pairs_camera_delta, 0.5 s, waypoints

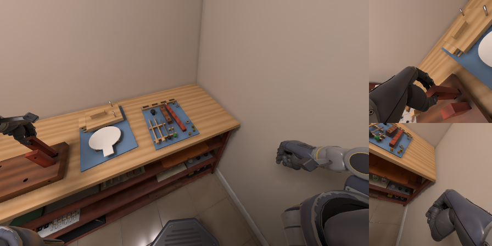R 365 148 472, 0 70 71, -9 -71 70, 0, tips 21 44 80, 17 48 124, 6 44 75, -10 40 66, -22 38 59. L -632 67 499, -24 76 60, 44 64 -63, 15, tips 15 -31 124, 24 -61 125, 6 -60 125, -10 -43 56, -22 -41 51. Base. Camera 573, 0 -70 -72

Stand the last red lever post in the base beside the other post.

R: position x=+0 y=+0 z=+0 thumb thumb_x=+0 thumb_y=-1 thumb_z=+0 index index_x=+0 index_y=+0 index_z=+0 middle middle_x=+0 middle_y=+0 middle_z=-1 ring ring_x=+0 ring_y=-1 ring_z=+1 little little_x=+0 little_y=+0 little_z=+0 | L: position x=+1 y=+19 z=+19 rotation rx=-0.4 ry=+0.6 rz=+0.1 grip=-15 thumb thumb_x=+1 thumb_y=-17 thumb_z=-5 index index_x=-1 index_y=+9 index_z=-3 middle middle_x=-1 middle_y=+9 middle_z=-4 ring ring_x=+0 ring_y=+0 ring_z=+0 little little_x=+0 little_y=+0 little_z=+0 | base forward=+0 left=+0 turn_left=+0.0
